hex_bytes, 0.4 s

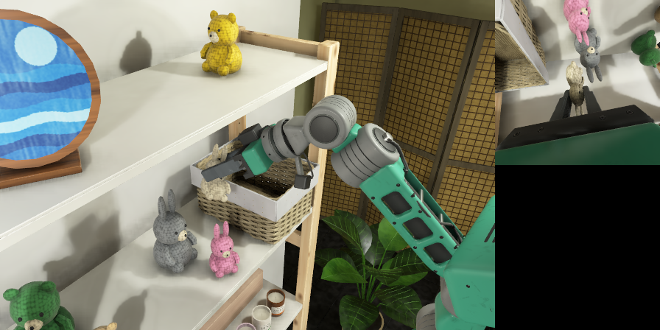R -67 418 672, -76 55 33, -40 0 -92, 28. Camera 2010, 0 52 86, 100 0 0

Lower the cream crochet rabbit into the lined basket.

7EA6BF8048827DD856C44
